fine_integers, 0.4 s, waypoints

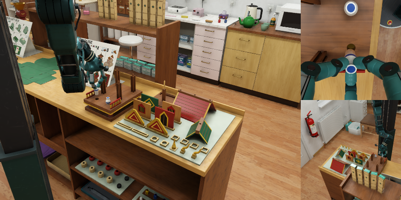R 246 374 1006, 1 -1 -100, -100 -1 -1, 9, tips 0 -13 152, 11 6 152, -11 6 152. Base. Camera 5 -866 1627, 36 79 -50, 91 -40 2
24609,37416,100580,22312,-22111,128,879,0,-1254,15164,1125,650,15223,-1087,628,15170,0,0,0

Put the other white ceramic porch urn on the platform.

24522,37322,98485,22368,-22086,44,0,0,-426,14740,-91,-102,14497,42,-31,14480,1,-1,1
